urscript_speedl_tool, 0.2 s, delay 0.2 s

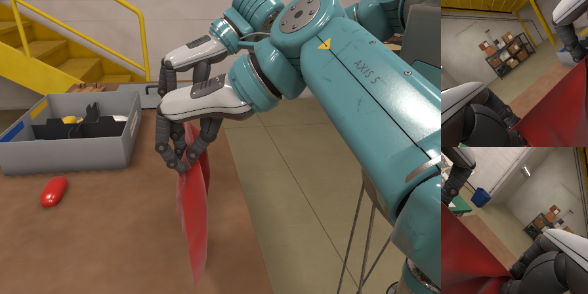R -76 204 512, -24 97 -7, -93 -25 -28, 0, tips 13 39 125, 18 50 125, 3 47 125. L -51 213 358, -21 96 16, 98 22 -2, 0, tips 14 -41 125, 23 -48 125, 3 -46 125. Base. Camera 510, 0 48 88, 100 0 0

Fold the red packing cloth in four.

speedl(in_tool([0.000, 0.000, -0.003, 0.02, 0.00, 0.02]), a=5) # right
rq_move(254) # right
set_thumb([0.000, 0.000, 0.000]) # right
set_index([0.000, 0.000, 0.000]) # right
set_middle([0.000, 0.000, 0.000]) # right
speedl(in_tool([-0.005, -0.010, -0.019, 0.05, -0.12, -0.03]), a=5) # left
rq_move(255) # left
set_thumb([0.000, 0.000, 0.000]) # left
set_index([0.000, 0.000, 0.000]) # left
set_middle([0.000, 0.000, 0.000]) # left
set_base([0.000, 0.000, 0.00])
